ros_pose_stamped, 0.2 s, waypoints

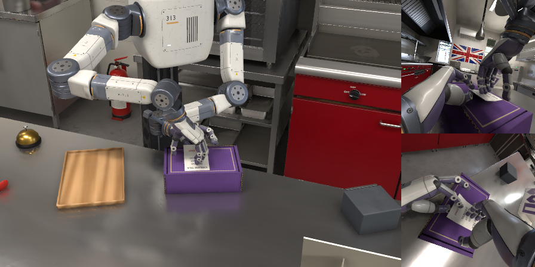R 535 -177 102, -10 -22 -97, 45 86 -24, 58, tips 15 11 124, 21 83 126, 4 84 126, -13 84 121, -27 86 109. L 503 -125 90, 93 -13 -35, -33 -73 -61, 24, tips 15 -43 123, 25 -56 126, 4 -106 125, -13 -107 122, -28 -104 102. Camera 1658 -684 921, -77 38 -52, 44 90 1
right_pose: {position: {x: 0.5354, y: -0.1769, z: 0.1022}, orientation: {x: -0.234, y: -0.965, z: 0.118, w: 0.022}}
right_gripper: {position: 0.0575}
right_thumb: {thumb_x: 0.0152, thumb_y: 0.0107, thumb_z: 0.1244}
right_index: {index_x: 0.0209, index_y: 0.0827, index_z: 0.1258}
right_middle: {middle_x: 0.0043, middle_y: 0.0836, middle_z: 0.1255}
right_ring: {ring_x: -0.0130, ring_y: 0.0840, ring_z: 0.1213}
right_little: {little_x: -0.0273, little_y: 0.0862, little_z: 0.1090}
left_pose: {position: {x: 0.5033, y: -0.1252, z: 0.0897}, orientation: {x: -0.750, y: 0.335, z: -0.548, w: 0.159}}
left_gripper: {position: 0.0236}
left_thumb: {thumb_x: 0.0146, thumb_y: -0.0425, thumb_z: 0.1227}
left_index: {index_x: 0.0254, index_y: -0.0558, index_z: 0.1257}
left_middle: {middle_x: 0.0042, middle_y: -0.1064, middle_z: 0.1254}
left_ring: {ring_x: -0.0127, ring_y: -0.1070, ring_z: 0.1216}
left_little: {little_x: -0.0280, little_y: -0.1042, little_z: 0.1023}

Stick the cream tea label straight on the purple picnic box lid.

right_pose: {position: {x: 0.5326, y: -0.1761, z: 0.0822}, orientation: {x: -0.234, y: -0.965, z: 0.118, w: 0.021}}
right_gripper: {position: 0.0577}
right_thumb: {thumb_x: 0.0153, thumb_y: 0.0105, thumb_z: 0.1244}
right_index: {index_x: 0.0210, index_y: 0.0833, index_z: 0.1251}
right_middle: {middle_x: 0.0043, middle_y: 0.0829, middle_z: 0.1258}
right_ring: {ring_x: -0.0130, ring_y: 0.0842, ring_z: 0.1213}
left_pose: {position: {x: 0.5027, y: -0.1256, z: 0.0901}, orientation: {x: -0.749, y: 0.335, z: -0.549, w: 0.159}}
left_gripper: {position: 0.0229}
left_thumb: {thumb_x: 0.0152, thumb_y: -0.0440, thumb_z: 0.1226}
left_ring: {ring_x: -0.0128, ring_y: -0.1072, ring_z: 0.1215}
left_little: {little_x: -0.0280, little_y: -0.1044, little_z: 0.1024}
